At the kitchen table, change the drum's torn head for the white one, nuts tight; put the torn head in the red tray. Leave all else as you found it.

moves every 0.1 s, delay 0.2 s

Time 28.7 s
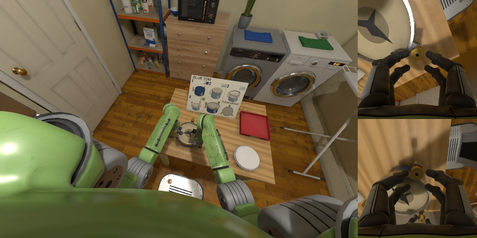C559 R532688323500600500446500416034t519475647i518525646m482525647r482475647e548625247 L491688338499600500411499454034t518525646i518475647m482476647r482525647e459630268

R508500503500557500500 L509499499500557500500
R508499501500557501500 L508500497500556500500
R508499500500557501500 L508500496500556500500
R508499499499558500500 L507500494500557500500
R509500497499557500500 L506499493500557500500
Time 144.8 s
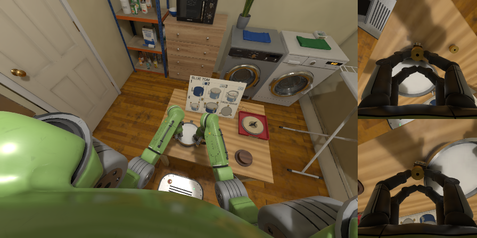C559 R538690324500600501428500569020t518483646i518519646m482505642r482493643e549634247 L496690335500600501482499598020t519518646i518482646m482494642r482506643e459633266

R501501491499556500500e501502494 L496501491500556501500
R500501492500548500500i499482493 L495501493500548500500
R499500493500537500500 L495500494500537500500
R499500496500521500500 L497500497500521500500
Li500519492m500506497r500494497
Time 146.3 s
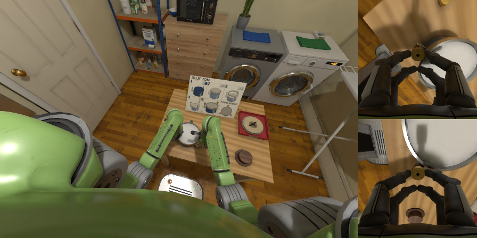C559 R539690321500600500507500600025t518481647i518522647m482507642r482491643e549636245 L495690331499600500563500578025t519521647i518480646m482492643r482508643e458634264

R497499507500446501500t500494500i500505500m500513503r500488503 L502499507501447500500t500506500i500495500m500487503r500513503
R496498507501442500500t500496500i500503500m500513503r500489503 L501499507501443500500t500503500m500487503r500513503
R494499506501442500500t500499500i500499500m500510503r500492502 L499499507500442500500t499500500i500499500m500491502r500510502
R492499504500442500500r500495501 L497499507500442500500t500499500m500495501r500506501
R492500503500442500500m500503501 L495499507500443500500t500499500m500497501r500503501
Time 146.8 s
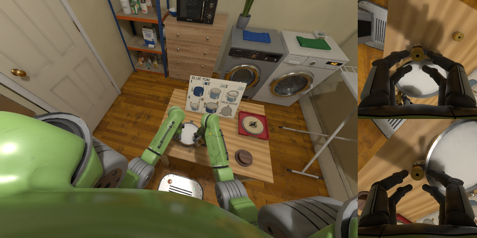C559 R537690325500600500421500562036t518474647i518526647m482521646r482479646e549633248 L496690335499600500472500596035t519526647i518475646m482478645r482522646e460631268

R492500501500441500500m500502500 L494500506500443500500
R491499499500442500500r500499500 L493500504501443500500
R491499496500442500500m500501500r500499500e499490499 L492499502501442500500e499504500
R492499495500441500500e499491497 L491498501500442500500m500499500e498504499
R493499493500442500500 L491499499500443500500e498500498
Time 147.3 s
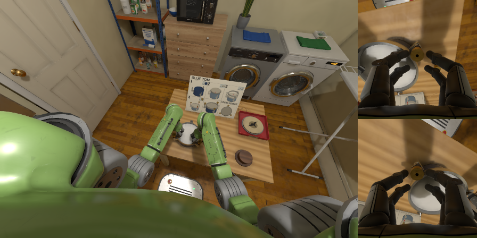C559 R533690325500600499408500460034t518474647i518525647m482525646r482476646e548630249 L493690338500600499403500523034t519525647i518475646m482476646r482525647e460629269

R494499493500442500500 L491500497500443500500
R496500492500442501500 L492500495500443500500
R498500490500442501500 L493500493500443500500
R500499490501442500500 L495499492500442500500
R502499490501442500500 L496499491500442501500
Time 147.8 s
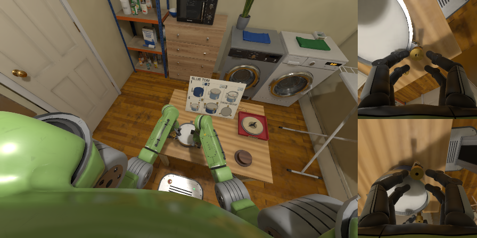C559 R530691321500600500491500400034t518474647i518525647m482525646r482475646e548628246 L488692337501600499432500427034t519525647i518475646m482475646r482525647e458629266

R503500491500442500500 L498499491500442501500
R505500492500441500500 L500499491500442500500
R507500494500441500500 L501499491500443500500
R508499495500442500500 L503500491500443500500
R508499496500442500500 L505499492500443500500
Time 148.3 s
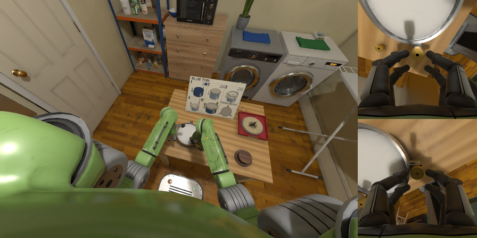C559 R532691318500600500583500445034t518474647i518525647m482525646r482475646e549625242 L487691333500600499531499405034t519525647i518475646m482475646r482525647e457625262

R508499498500442500500 L506499493500443500500
R509499500500442500500e500497500 L507499494500442500500e500496499
R509500501500444500500 L508499496500444500500
R507500503500452500500 L507500497500453500500
R504499503500462500500 L505500499500463500500
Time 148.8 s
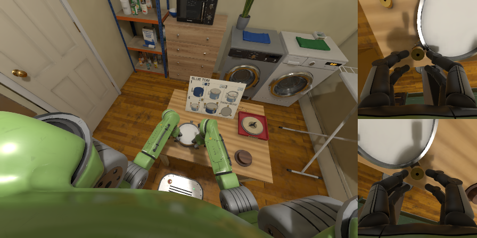C559 R537691317500600500589500545034t518474647i518525647m482525646r482475646e549623241 L491691330500600500598499479034t519525647i518475646m482475646r482525647e456621261

R502499502500479500500 L503499499500479500500
Re499492500
R500499499501499499500 L500500499500499500500
hold
R500499499500500500500 L500499499
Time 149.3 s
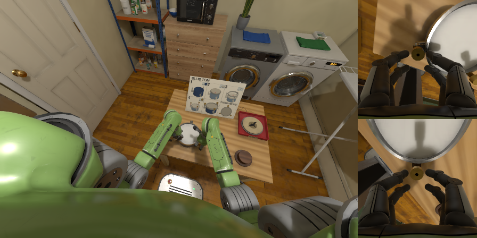C559 R538691318500600500568500574034t518474647i518525647m482525646r482475646e549621242 L492691329500600500599500514034t519525647i518475646m482475646r482525647e456620262

R500500499
Rt500503500i500497500m500498500r500502500 Lt500497500i500502500m500502500r500497500
Rt500505500i500495500m500495500r500504500 L500499499t500495500i500505500m500505500r500495500
R500499499500501500500t500505500i500495500r500504500 L500498499500501500500t500495500
Rt500505500i500495500m500495500r500504500 Lt500495500i500505500m500504500r500495500
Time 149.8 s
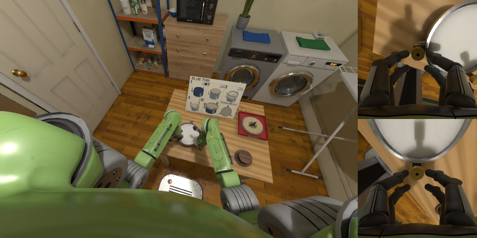C559 R538691318500600500568500574029t518477647i518523647m482523646r482477646e549621242 L492691330500600500599500514029t519522647i518477646m482477646r482522647e456620262

R500499499500501500500t500501500i500499500m500495500r500504500 L500499499500501500500t500495500i500505500m500505500r500495500
R500499499500502500500r500504500 L500500499500502500500t500500499
R499499499500504500500t500504499i500494498m500497499r500503499 L499500499500504500500t500495498i500507498m500506498r500494498
R498499498500514500500t500510496i500486495m500491496r500509496 L498500499500514500500t500490496i500515494m500512495r500488495
R496499496500528500500t500515494i500480492m500484493r500516493 L496499499500528500500t500485494i500520491m500516492r500483492
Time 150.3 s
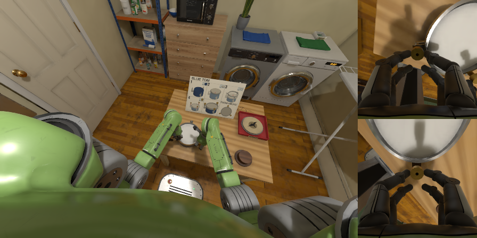C559 R538691318500600499570500571025t518479647i518521647m482517646r482482646e549621243 L492691330500600499599500510023t519520646i518481647m482483646r482516646e457620262

R494499496500542500500t500515494i500479491m500485493r500515493 L494499500500542500500t500486495i500519492m500513495r500487494
R493499496500552500500i500479492m500490496r500510496e500503498 L493499502501552500500t500485495i500520492r500492497
R492499497500556500500i500479492r500506498e499503500 L493499503501556500500e499505499
R491499499500556499500 L493499505500556500500
R491499501500557500500t500514495 L495499506500557500500i500521492
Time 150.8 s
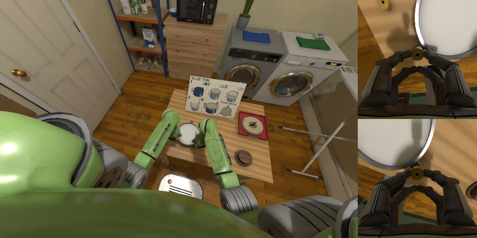C559 R535690317500600499600500502021t518482646i518519646m482506642r482493641e549622242 L489690330500600500578500438020t519518646i518481646m482493642r482505642e456622261

R492499503500557500500 L496499507500557500500
R493499505500557500500 L498499508500557500500t500487495i500519493m500506498r500495498
R494499505500557500500 L500499508501556500500m500505498
R496499506500557500500 L502499508501557500500t500488495i500518493m500504498r500496498
R498499507500557500500 L504499507500557501500i500517493
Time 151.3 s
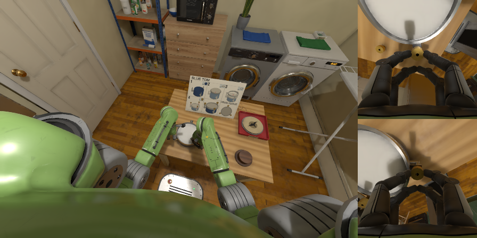C559 R531690319500600499552499414021t518482646i518519646m482505642r482493642e548626244 L487690335500600500486500401020t519518647i518481646m482493642r482506642e457624264

R499499508500557500500 L505499506500557501500t499489496i500516494m500503499r500497499
R501499508500556500500 L506499505500557500500t499488496i500517494
R503499507499556500500 L508499503500557500500i500518493m500505498r500495498
R504499506499557500500 L508499502500557500500m500505498
R506499505500557499500e500502505 L508499500500557500500i500517493m500504498r500496498
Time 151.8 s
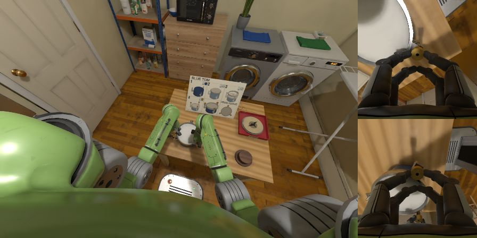C559 R531690323499600499453499412021t518482646i518519647m482505642r482493642e548629248 L490690338499600500407499463021t518518647i518482646m482493643r482506643e459627267

R507499504500557499500 L508499498500556500500t500489496i500516494m500502499r500497499
R508499502500557500500 L508499496500556500500t500490496i500515495m500501499r500499499
R508499501500557500500 L508499495500557500500i500514495
R508499499500557500500 L506499493500557500500
R508499497500557500500 L505499492500556500500i500515494r500498499
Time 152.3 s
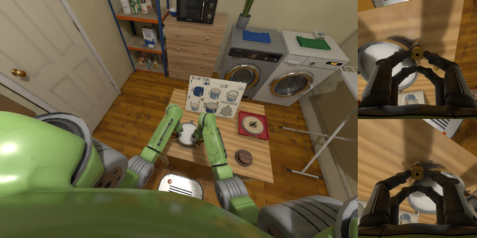C559 R535690325499600500400499497021t518482646i518519647m482505642r482493642e548631249 L494690337500600501421499561021t518518647i518481647m482493642r482506643e460630268

R508499496499556500500 L504499491500556500500t500488495i500517493m500504498r500496498
R507499494499556500500 L502499491500557500500t500487495i500518493m500505498r500495498
R505499493500557500500 L500499490500557500500i500519493m500506498r500494498
R504499492500556499500 L498499490500555501500t500487495i500519492r500494497
R503499492499547500500 L497499492500547501500
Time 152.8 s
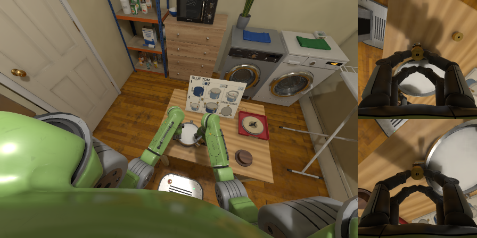C559 R539690323499600501447499585021t518482646i518518646m482505642r482493642e549635247 L496690333501600501513499599020t518518647i518482647m482493642r482506642e459633265

R501499494500537500500e501500496 L497499494499537500500i500518493m500505498r500495498
R501499496500521500500 L498499497499521500500t500488495i500517493m500504498r500496498
L499499498r500497499
R500499499500501500500 Lt500488496i500516494m500503499
L500499499501500500500
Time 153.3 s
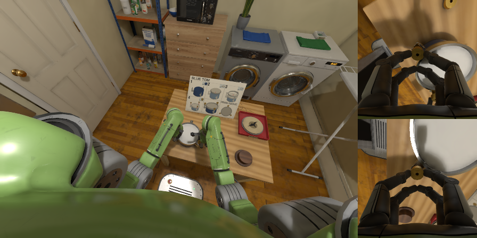C559 R539690321500600500499500600021t518482646i518518647m482505642r482493642e549636245 L495690331501600500563500578020t518519647i518482646m482493642r482506642e458634264

Lt500487495i500518493m500504498r500495498
hold
Rt501511496i499484494m500496498r500505498 Lt500491497i500513496m500503499r500497499
R500499499500499500500t500504499i500494499m500498500r500502500 L500499499500499500500t500497499i500504499m500501500r500499500
R500499499500497500500t500499500i500501500m500501500r500499500 L500499500500497500500t500501500i500499500m500499500r500501500
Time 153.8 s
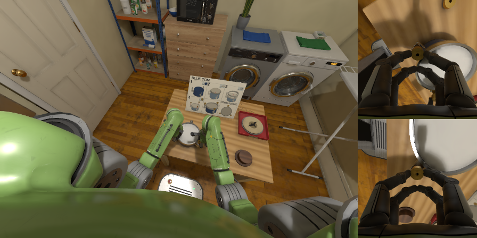C559 R539690321500600500500500600021t518481646i518518647m482506642r482493642e549636245 L495690331501600500563499578021t518518647i518482647m482493642r482506643e458634264

R500499500500493500500t500499500i500501500m500501500r500499500 L501499500500493500500t500501500i500499500m500499500r500501500
R500500501500487500500t500498500i500501500m500502500r500498500 L501499501500487500500t500502500i500499500m500498500r500502500
R499499503500476500500t500498500i500501500m500502500r500498500 L502500502500476500500t500502500i500498500m500497500r500503500
R498499505500464500500t500495499i500505499m500508501r500492501 L502500504500464500500t500506500i500495500m500491501r500509501
R497500506500452500500t500495500i500505499m500513503r500488503 L502499506500453500500i500494499m500488502r500513502
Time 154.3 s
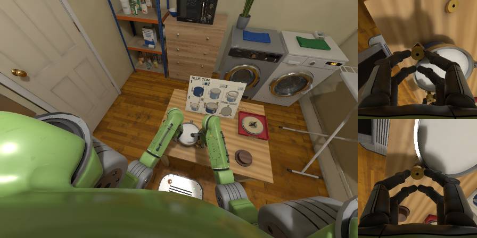C559 R539690322500600500479500598027t518478647i518521647m482508642r482491642e549635246 L496690332501600500545500589026t518521647i518479647m482491643r482508643e458634265

R495500506500445500500t500497500i500503499m500513503r500488503 L500499508500446500500t500503500i500496500m500488503r500513503
R493499504500442500500t500500501i500501500m500510503r500491503 L498499508500444500500i500499499m500492502r500509502
R492499503501441500500t500501500m500506502r500494502 L497499507500443500500t500499500i500501500m500495502r500506502
R492500501500440500500 L496499506500442500500m500497501r500503501
R491499500500441500500 L494499505500443501500
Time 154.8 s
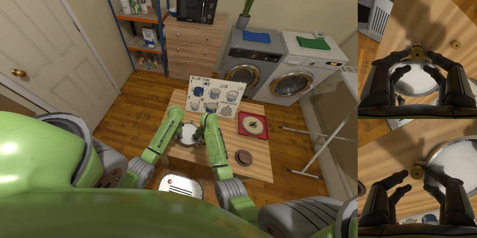C559 R536690325500600500407500536034t518475647i518525646m482523646r482477646e548633249 L496690336500600500453500588035t518526647i518475646m482477646r482523646e460630268

R491499499500441500500m500501500 L493500504500443500500r500501500
R491500496500441500500m500501500 L492500503501443500500
R492499494500441500500e500492496 L491499501501442500500e499498499
R494499493500441501500 L491499499500442500500
R495499492501440501500 L492499497500443500500
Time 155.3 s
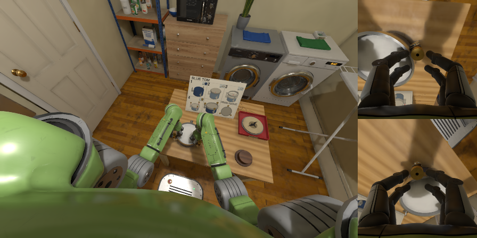C559 R532691324500600500425500434034t518475647i518525646m482525647r482476647e548630249 L492690338500600500400500502034t518525647i518475647m482476647r482525647e459628268

R497500490501440500500 L492500495500443500500
R499499490501441500500 L493500493500443500500
R501500490500441500500 L494500492500443500500
R503500491500441500500 L496499492500443500500
R504500491500441500500 L498499491500442500500
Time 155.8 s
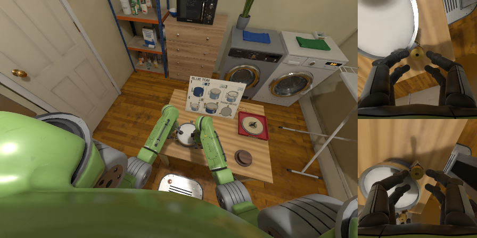C559 R531691320500600500524500403034t518475647i518525646m482525647r482476647e548628245 L488691336500600500449500414034t518525647i518475647m482475647r482525647e458625266

R506499492500441500500 L500500490500442500500
R507499494501441500500 L501500490500443501500
R508499496501440500500 L503499491500443501500
R509500498500440500500 L505499492501442500500
R509500500500441500500 L506499493501442500500
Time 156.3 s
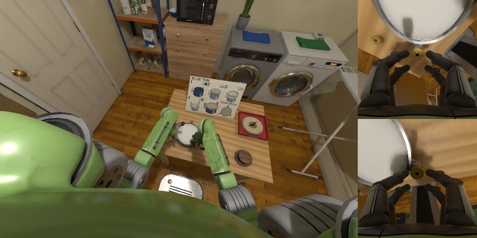C559 R534691317500600500597500476034t518475647i518525646m482525647r482476647e549625241 L488691332499600499550500413034t518525647i518475647m482475647r482525647e457621263

R509499501500443500500 L507500494500444500500
R507499501500451500500 L507500496500453500500
R505500502500462500500 L505500497500463500500
R502500501501479500500 L503499498500479500500
Re499493501 L501499499
